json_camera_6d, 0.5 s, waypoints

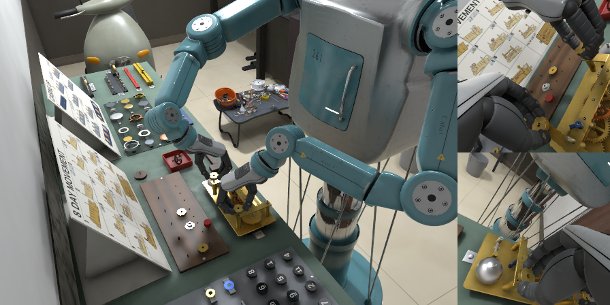R -41 59 981, 5 81 58, 99 -11 6, 17, tips 15 31 124, 24 63 126, 7 62 125. L 23 132 877, 5 81 59, 100 -6 1, 17, tips 15 -29 124, 24 -61 125, 6 -62 125. Base. Camera 717, -4 -81 -59
{"right": {"position": [-0.041, 0.059, 0.981], "rotation": [-0.106, -0.576, 0.810, 0.993, -0.106, 0.055], "gripper": 0.017, "thumb": [0.015, 0.031, 0.124], "index": [0.024, 0.063, 0.126], "middle": [0.007, 0.062, 0.125]}, "left": {"position": [0.023, 0.132, 0.877], "rotation": [-0.044, -0.588, 0.807, 0.998, -0.064, 0.008], "gripper": 0.017, "thumb": [0.015, -0.029, 0.124], "index": [0.024, -0.061, 0.125], "middle": [0.006, -0.062, 0.125]}, "base": [0.000, 0.000, 0.000]}

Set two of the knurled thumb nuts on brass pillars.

{"right": {"position": [-0.042, 0.058, 0.981], "rotation": [-0.873, -0.257, 0.414, 0.485, -0.531, 0.694], "gripper": 0.002, "thumb": [0.016, 0.040, 0.121], "index": [0.023, 0.057, 0.124], "middle": [0.006, 0.058, 0.123]}, "left": {"position": [0.022, 0.131, 0.876], "rotation": [-0.790, -0.333, 0.515, 0.612, -0.488, 0.623], "gripper": 0.003, "thumb": [0.015, -0.040, 0.122], "index": [0.023, -0.058, 0.124], "middle": [0.006, -0.056, 0.123]}, "base": [0.000, 0.000, 0.000]}
